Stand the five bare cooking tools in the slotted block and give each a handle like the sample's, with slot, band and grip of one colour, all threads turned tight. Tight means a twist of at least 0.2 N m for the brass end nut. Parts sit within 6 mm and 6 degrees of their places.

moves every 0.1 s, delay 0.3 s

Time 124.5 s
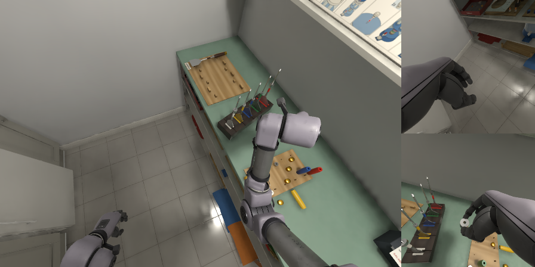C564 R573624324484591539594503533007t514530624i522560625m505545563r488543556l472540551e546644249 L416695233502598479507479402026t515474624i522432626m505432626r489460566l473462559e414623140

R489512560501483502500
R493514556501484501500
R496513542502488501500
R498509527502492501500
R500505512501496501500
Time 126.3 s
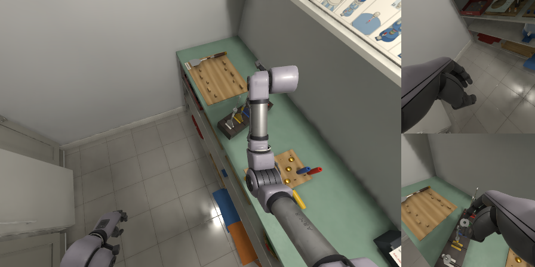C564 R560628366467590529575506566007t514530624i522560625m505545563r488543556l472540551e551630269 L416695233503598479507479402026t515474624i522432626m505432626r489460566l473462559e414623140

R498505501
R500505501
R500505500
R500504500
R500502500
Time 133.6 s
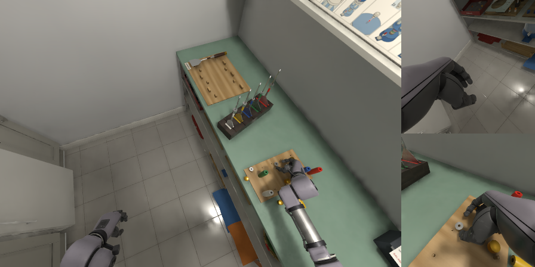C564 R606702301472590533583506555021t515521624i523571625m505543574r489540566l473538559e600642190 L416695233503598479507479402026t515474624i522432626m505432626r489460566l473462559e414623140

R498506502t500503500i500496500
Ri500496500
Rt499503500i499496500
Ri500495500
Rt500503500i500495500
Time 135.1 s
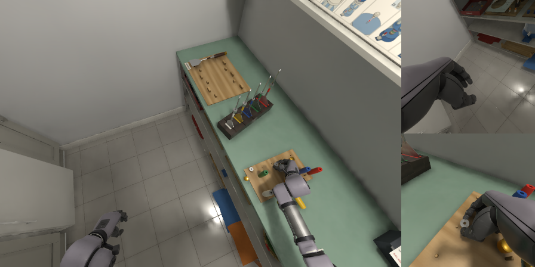C564 R605708303472590533583506555007t514529624i521558625m505543571r489540563l473538557e594645193 L416695233503598479507479402026t515474624i522432626m505432626r489460566l473462559e414623140

R497468508500499500500
R493462520500497500500m500500497r500501497l500501498
R489460532500495500500
R485460540500494500500m500500497r500501498l500501498
R484459543500494500500
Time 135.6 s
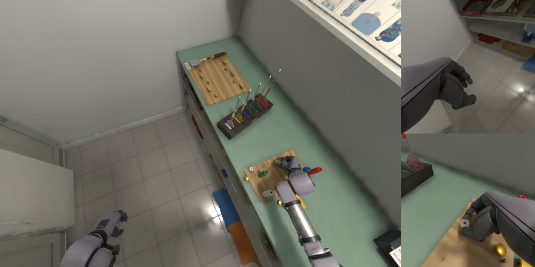C564 R604697305472590533583506556006t514530624i521559625m505543567r489540559l473538554e597644193 L416695233503598479507479402026t515474624i522432626m505432626r489460566l473462559e414623140

R483460544500494500500
R483459545500493500500t503511497m500501499r500501499l500501499
R484459544500493500500
R484459543500493500500
R483460544500493500500
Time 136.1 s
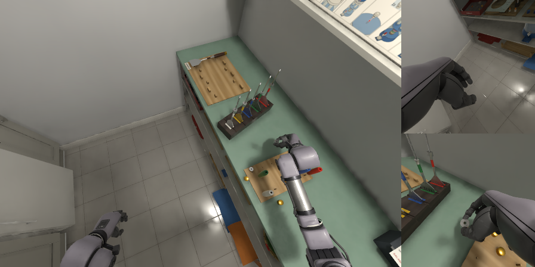C565 R595676326468590530576506564006t514530624i521559625m505544564r488541557l473539552e595647212 L416695233503598479507479402026t515474624i522432626m505432626r489460566l473462559e414623140

R483460545500493500500
R484460544500494500500
R484460543500494500500
R484460543500494500500
R483459544500494500500
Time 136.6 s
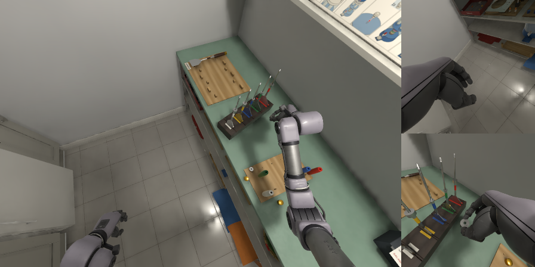C564 R587655349464590525567506574007t514530624i521559625m505544563r488542556l472540551e585644240 L416695233503598479507479402026t515474624i522432626m505432626r489460566l473462559e414623140

R484461541501494500500
R486464538501494500500
R490475528500496499500
R493483519500497499500
R496493508
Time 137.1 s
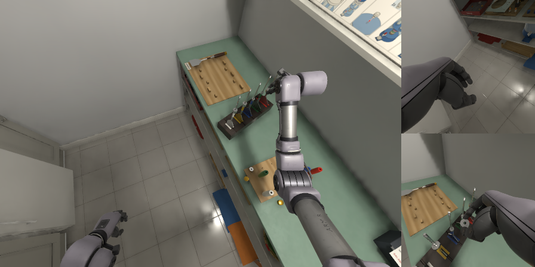C564 R578634371461590521558506581007t514530624i521559625m505544563r488542556l472540551e574630268 L416695233503598479507479402026t515474624i522432626m505432626r489460566l473462559e414623140

hold
hold
hold
hold
hold
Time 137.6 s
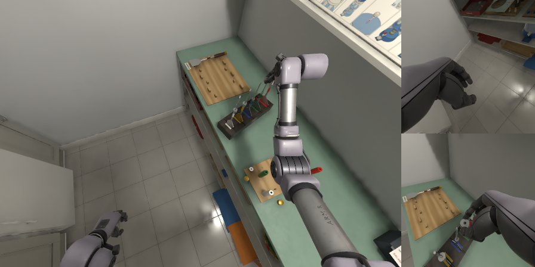C564 R575628378461590519555506583007t514530624i521559625m505544563r488542556l472540551e570622277 L416695233503598479507479402026t515474624i522432626m505432626r489460566l473462559e414623140

Rt504511497r500501500l500501499
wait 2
R499500500
R496500500
R492501501
R489501501
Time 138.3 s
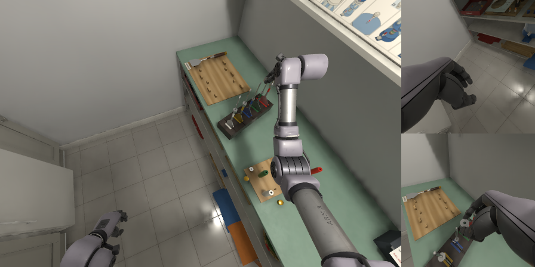C564 R575628378461590520555506583007t515529624i521559625m505544563r488543556l472541550e570622276 L416695233503598479507479402026t515474624i522432626m505432626r489460566l473462559e414623140

R490502501
R493503500
R497504500
R499504500
R500504500
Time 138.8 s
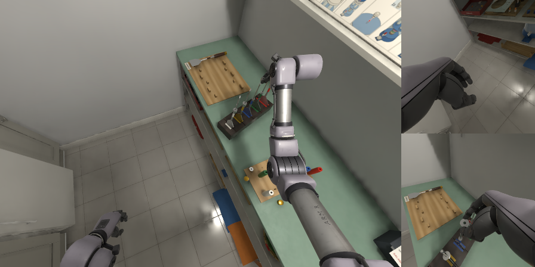C564 R571628378461590520555506583007t515529624i521559625m505544563r488543556l472541550e567622277 L416695233503598479507479402026t515474624i522432626m505432626r489460566l473462559e414623140

R500504500
R500503500
R500502500
hold
hold
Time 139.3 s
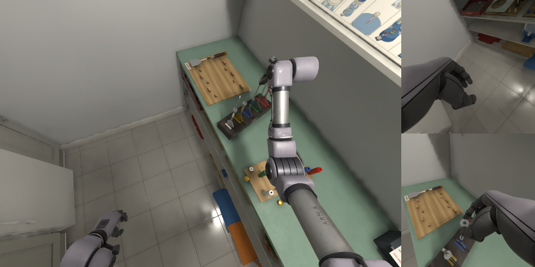C564 R571631378461590520555506583007t515529624i521559625m505544563r488543556l472541550e566623276 L416695233503598479507479402026t515474624i522432626m505432626r489460566l473462559e414623140

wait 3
R500502500
R500505500
R500511500t501511497
R500517500
R500524500
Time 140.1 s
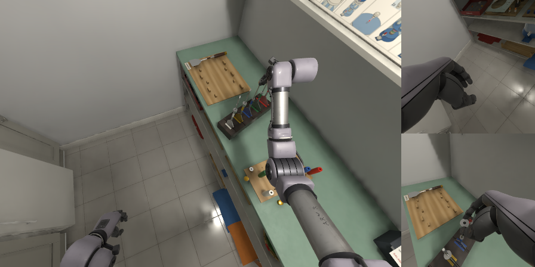C564 R571632378461590520555506583007t515529624i521559625m505544563r488543556l472541550e566623276 L416695233503598479507479402026t515474624i522432626m505432626r489460566l473462559e414623140

R501528500
R501529501
R501530501
R500530500
R500528500
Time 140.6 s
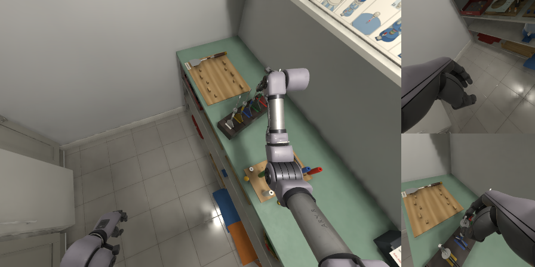C564 R571643379461590519555506583007t514530624i521559625m505544563r488543556l472541550e566627273 L416695233503598479507479402026t515474624i522432626m505432626r489460566l473462559e414623140

R500524500
R500517501
R500511500
R500506500t502508498i499492497
Rt501503499i500497499
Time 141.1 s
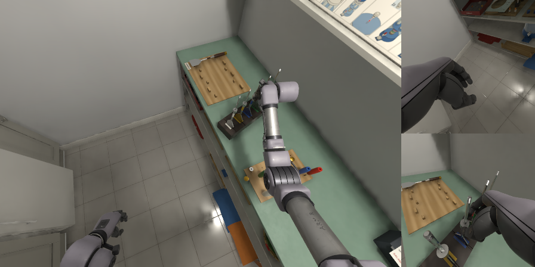C564 R571657379461590519555506583007t514530624i521559625m505544563r488543556l472541550e566630270 L416695233503598479507479402026t515474624i522432626m505432626r489460566l473462559e414623140

Rt500499500i500501500
hold
Rt500499500i500501500
Rt500499500
Rt500497500i500503500
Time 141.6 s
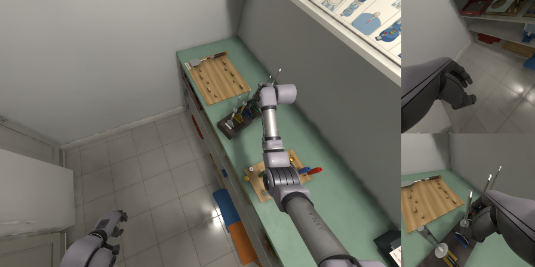C564 R571659379461590520555506583009t514528624i522560626m505544563r488543556l472541550e566631269 L416695233503598479507479402026t515474624i522432626m505432626r489460566l473462559e414623140

Rt501494500i501508500m500499503r500499503l500499502
Rt501493500i501509500m500500506r500499505l500499504
Rt501496500m500500506r500499505l500499504
Rt500499500m500500506r500499505l500499505
Rt500501500m500500505r500499504l500499504
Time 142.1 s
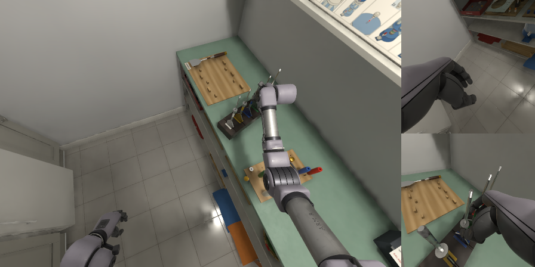C564 R571659379461590520555506583016t514524624i522566626m505544564r488543558l472540551e566631269 L416695233503598479507479402026t515474624i522432626m505432626r489460566l473462559e414623140

Rm500499504r500498504l500499504
Rm500500503l500499503
hold
Rr500500501
hold
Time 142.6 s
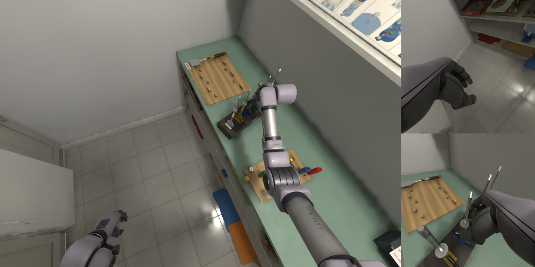C564 R571659379461590520555506583020t515522624i523570626m505543573r489540565l473538559e566631269 L416695233503598479507479402026t515474624i522432626m505432626r489460566l473462559e414623140

hold
R506500496
R512501491t500499500i500501500
R516503483499496500500
R516507476499490500500
R510514468500481500500
R502521461500473500500
R496523458500468501500
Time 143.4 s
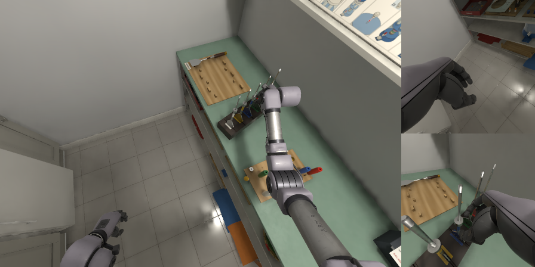C564 R575660375461590518554506584021t515522624i523571626m505544574r489540566l473538559e570633266 L416695233503598479507479402026t515474624i522432626m505432626r489460566l473462559e414623140

R495523459500467501500
R496524458500466501500
R495524458499466501500
R494524458499467501500
R494524457500466501500
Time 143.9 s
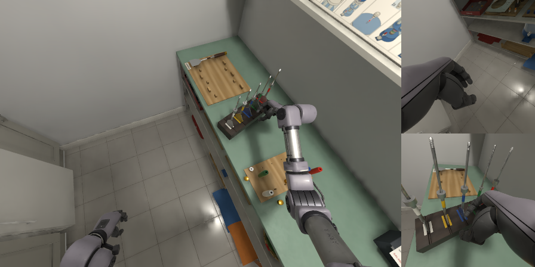C564 R576670355457590499510506599021t514521624i523571626m505544574r489540566l473538559e586639251 L416695233503598479507479402026t515474624i522432626m505432626r489460566l473462559e413623140

R494524457500466501500
R494524457499466501500
R493524458499467501500
R493525457499467500500
R493524458499468500500
